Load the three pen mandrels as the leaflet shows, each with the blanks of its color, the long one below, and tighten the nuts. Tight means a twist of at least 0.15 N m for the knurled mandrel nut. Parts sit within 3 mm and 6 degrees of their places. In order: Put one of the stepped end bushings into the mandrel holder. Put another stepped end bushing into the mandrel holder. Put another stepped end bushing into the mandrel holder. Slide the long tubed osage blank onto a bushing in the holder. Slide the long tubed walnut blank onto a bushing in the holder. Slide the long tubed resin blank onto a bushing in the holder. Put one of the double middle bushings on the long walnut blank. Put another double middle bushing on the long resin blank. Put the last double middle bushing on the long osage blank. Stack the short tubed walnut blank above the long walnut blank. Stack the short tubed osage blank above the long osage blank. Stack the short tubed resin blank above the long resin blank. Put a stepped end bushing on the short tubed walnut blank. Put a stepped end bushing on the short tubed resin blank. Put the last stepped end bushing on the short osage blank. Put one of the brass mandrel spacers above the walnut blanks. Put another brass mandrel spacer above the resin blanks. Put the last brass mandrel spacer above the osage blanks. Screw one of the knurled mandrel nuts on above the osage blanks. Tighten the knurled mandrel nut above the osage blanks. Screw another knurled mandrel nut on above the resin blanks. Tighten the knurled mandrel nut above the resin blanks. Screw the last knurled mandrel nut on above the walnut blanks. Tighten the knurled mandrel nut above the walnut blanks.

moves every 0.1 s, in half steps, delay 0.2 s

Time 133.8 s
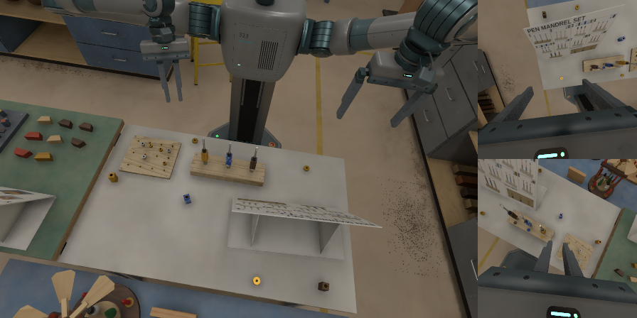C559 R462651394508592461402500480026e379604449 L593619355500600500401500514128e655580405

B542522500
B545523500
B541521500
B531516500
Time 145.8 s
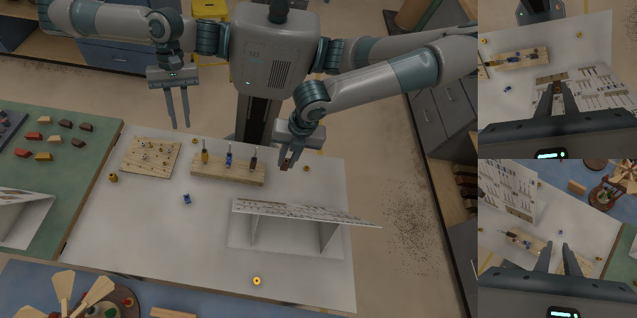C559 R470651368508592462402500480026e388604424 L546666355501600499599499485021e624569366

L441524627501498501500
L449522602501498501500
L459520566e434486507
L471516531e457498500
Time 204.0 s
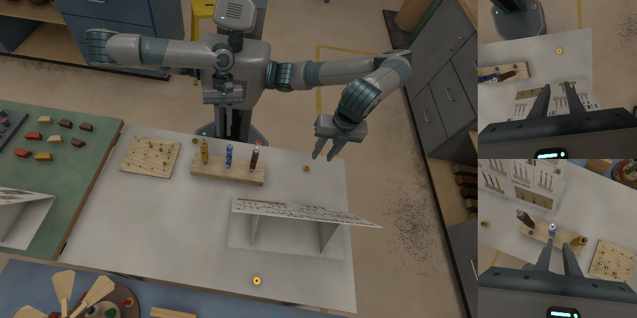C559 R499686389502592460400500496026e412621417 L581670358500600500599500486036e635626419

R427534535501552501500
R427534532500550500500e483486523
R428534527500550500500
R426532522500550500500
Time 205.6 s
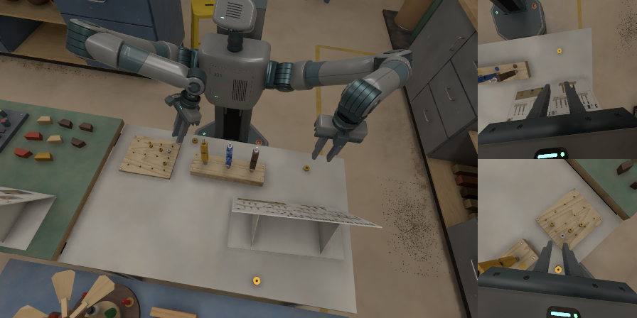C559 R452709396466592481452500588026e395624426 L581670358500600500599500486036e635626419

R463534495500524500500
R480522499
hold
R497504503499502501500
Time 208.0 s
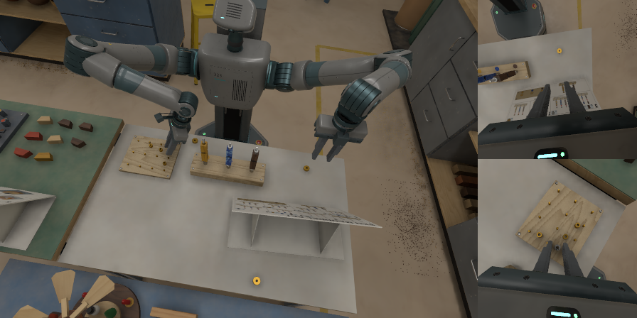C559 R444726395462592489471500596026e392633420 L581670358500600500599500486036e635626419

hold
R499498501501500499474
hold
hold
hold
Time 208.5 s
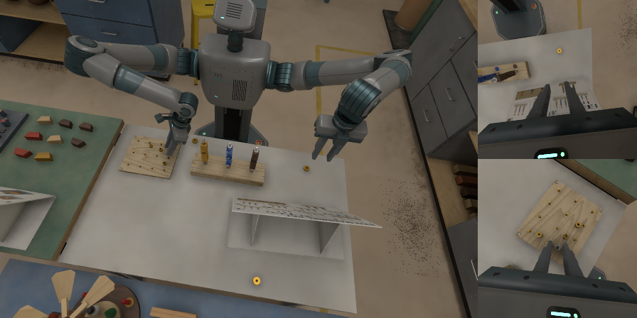C559 R444726395463592489471500596015e392633420 L581670358500600500599500486036e635626419

R500490503
R500472503499498501500
R503446500499490501500
R510416496500478500500e498460537
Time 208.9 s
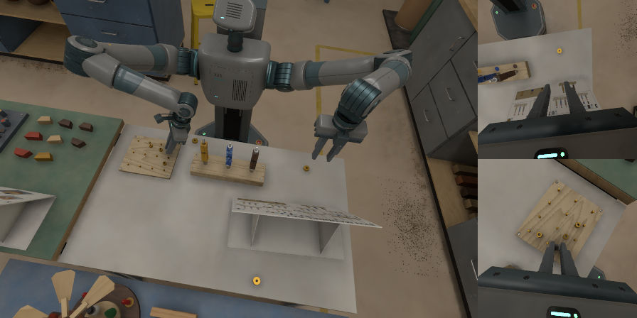C559 R444724395463592489470500596014e392633420 L581670357500600500599500486036e635626419

R529396493500466500500
R549388489500458500500
R570390486500454500500
R589396483500454500500
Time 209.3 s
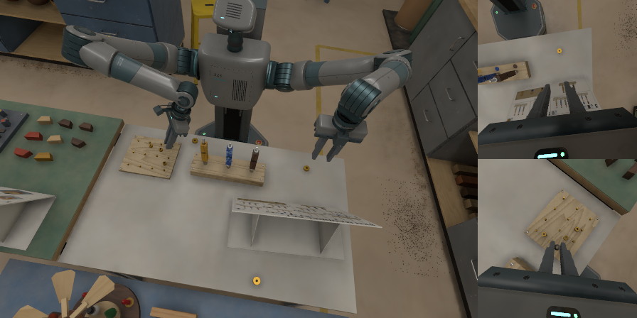C559 R449709393465592482454500589014e392626426 L581670358500600500599500486036e635626419

R599400479500454500500
R605404479500454500500
R607406480499452499500e566462493
R606406481499452499500e564464494
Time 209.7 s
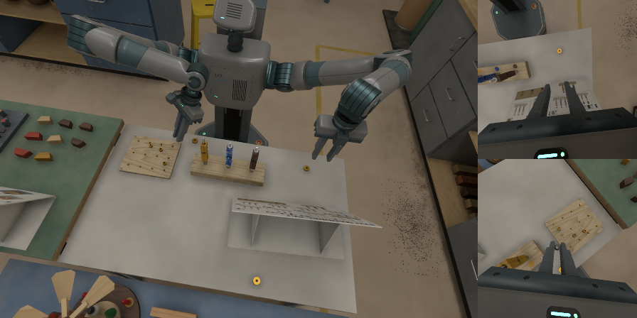C559 R462695390470592476435499576014e401619426 L581670357500600500599500486036e635626419

R603408481499454499500
R599412482499456499500
R579428478499464499500
R550452472499474499500
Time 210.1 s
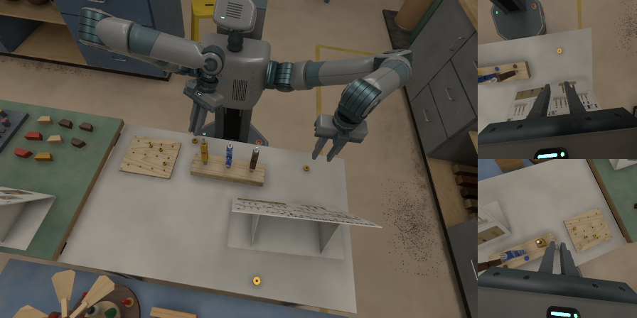C559 R479680387477592469418499558014e411613425 L581670358500600500599500486036e635626419

R521474473499484499500
R504490480
hold
hold
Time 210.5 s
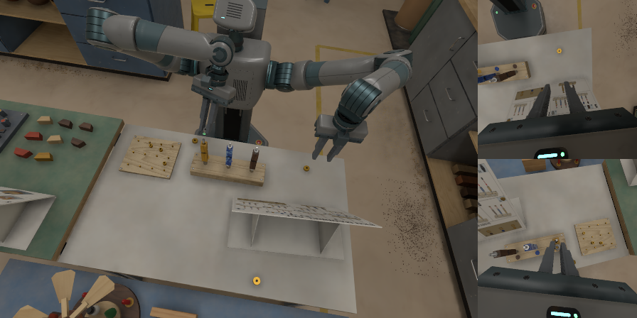C559 R485674382482592466412500547014e415613424 L581670357500600500599500486036e635626419

hold
hold
hold
hold
hold
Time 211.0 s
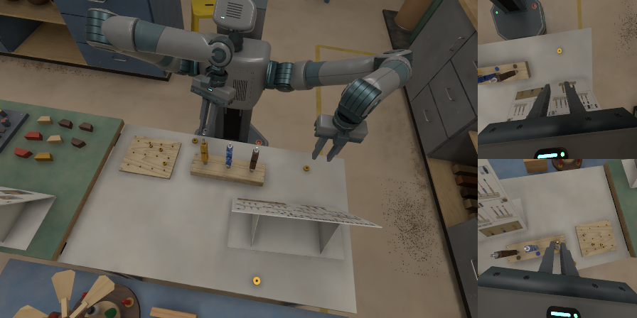C559 R486674382482592466412500547014e415613424 L581670358500600500599500486036e635626419

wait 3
R493500495
R489500488
R487504482
R487506482
R491508490
R496508496
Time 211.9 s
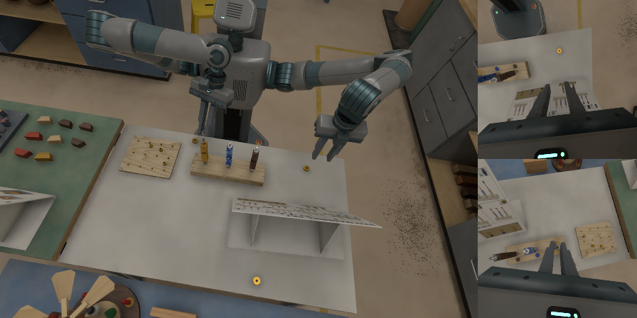C559 R484675379482592466412500547014e414614423 L581670357500600500599500486036e635626419

R497508500
R499508501
R499510501
R497514503
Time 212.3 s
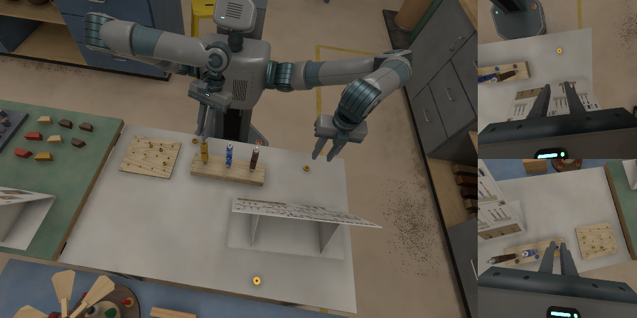C559 R484676379482592466412500547014e413615422 L581670358500600500599500486036e635626419

R498528504
R498540504
R500542503
R499536501
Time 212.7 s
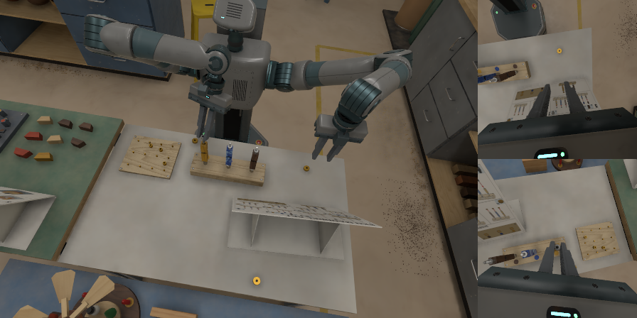C559 R484681379482592465412500547014e413616421 L581670358500600500599500486036e635626419

R499528501
R498524504
hold
hold
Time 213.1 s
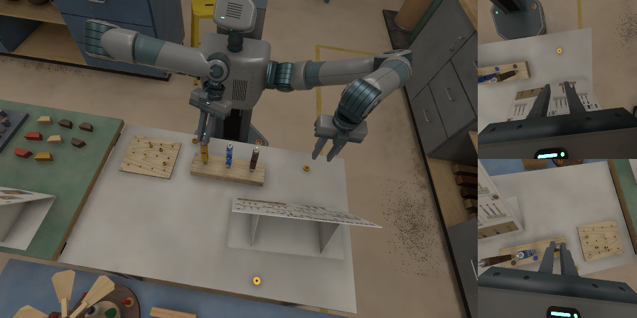C559 R484686379482592466412500547014e413618419 L581670358500600500599500486036e635626419

hold
hold
R499500501500500500514
R499500501500500500512
hold
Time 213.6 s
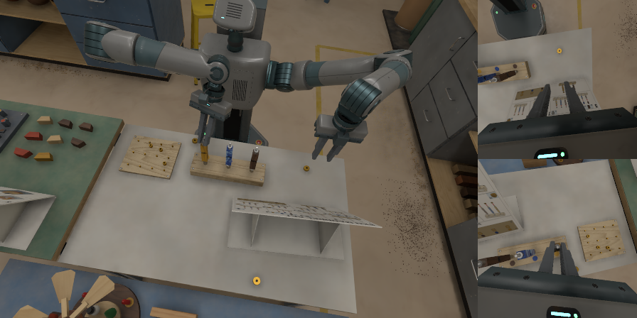C559 R484687379482592466412500547029e413619419 L581670358500600500599500486036e635626419

hold
R505494514
R516484536
R510484553500502500500
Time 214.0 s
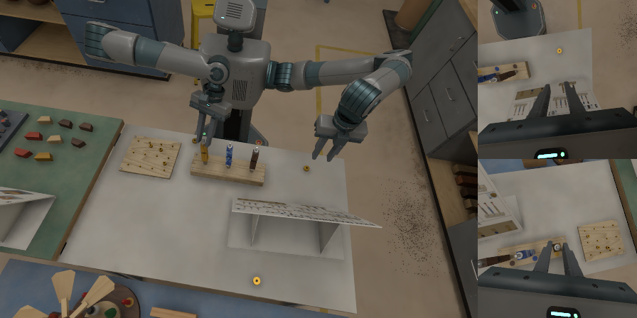C559 R484687379482592466412500547026e413619419 L581670357500600500599500486036e635626419

R481492554500504500500e486482526
R438512536500508500500
R400532511500512500500
R377552491501514499500
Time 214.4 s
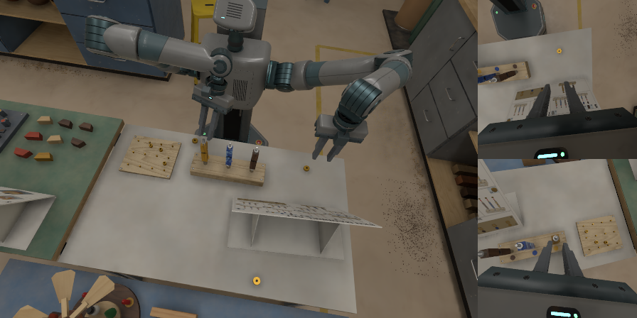C559 R483686386481592465413500548026e411616422 L582670358500600500599500486036e635626419

R371568481503514500500
R375580480501512501500
R379590481501512501500
R386596483499512501500e414574515
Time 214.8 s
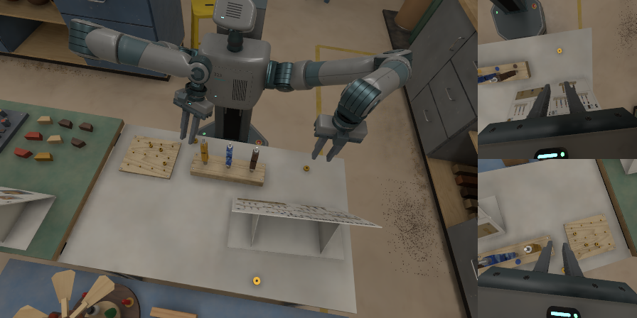C559 R461697383479592468417500555026e395624425 L581670357500600500599500486036e635626419

R395598484500512500500e420574515
R413592486500510500500e436566512
R437578492500508500500
R461556495
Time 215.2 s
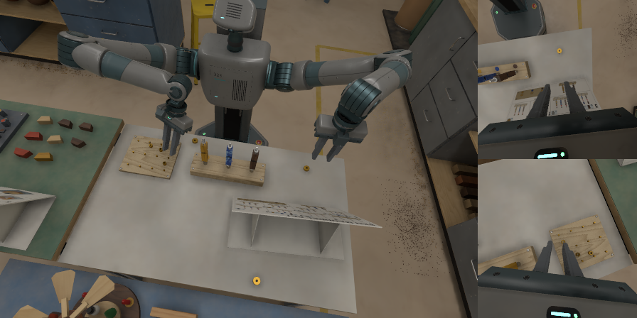C559 R445712380477592470420500560026e382636427 L581670358500600500599500486036e635626419

hold
hold
hold
hold
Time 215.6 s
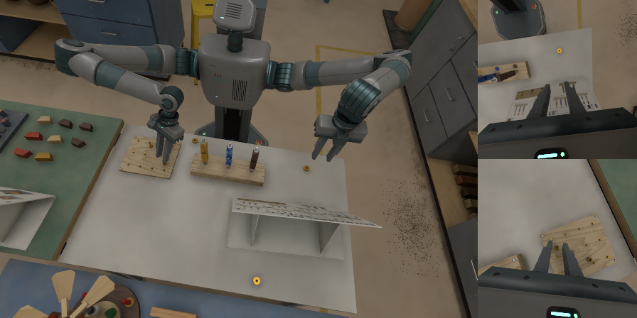C559 R441718379476592470421500562026e378641427 L581670358500600500599500486036e635626419

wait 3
R500516503
R500534503
R498550504
R500550503
